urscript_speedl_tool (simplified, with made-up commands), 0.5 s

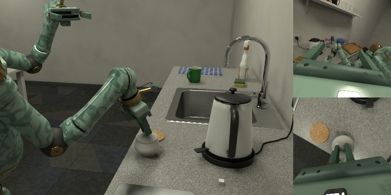R -4 418 888, 36 91 20, 49 1 -87, 18. L -272 49 1096, 58 7 -81, -82 1 -58, 110. Camera 513, 0 32 95, 100 1 0

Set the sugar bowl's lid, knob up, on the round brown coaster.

right: speedl(in_tool([0.049, -0.034, -0.040, 0.02, 0.00, -0.05]), a=5)
right: rq_move(254)
left: speedl(in_tool([0.000, 0.000, 0.000, 0.00, 0.00, 0.00]), a=5)
left: rq_move(0)
